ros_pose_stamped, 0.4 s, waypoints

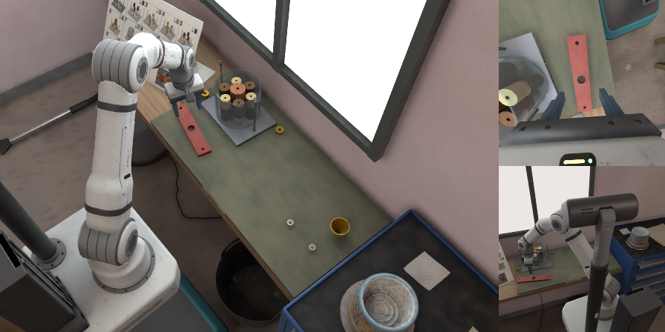R 501 307 125, 0 0 -100, -96 27 0, 66. Base. Camera 8 -555 1285, 36 41 -84, 75 -66 0
pose: {position: {x: 0.5012, y: 0.3074, z: 0.1255}, orientation: {x: 0.603, y: -0.798, z: 0.001, w: 0.000}}
gripper: {position: 0.0657}
base: {forward: 0.0000, left: 0.0000, turn_left: 0.000}

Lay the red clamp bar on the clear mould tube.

pose: {position: {x: 0.5020, y: 0.3058, z: 0.0265}, orientation: {x: 0.613, y: -0.790, z: 0.001, w: 0.001}}
base: {forward: -0.0001, left: 0.0000, turn_left: 0.000}
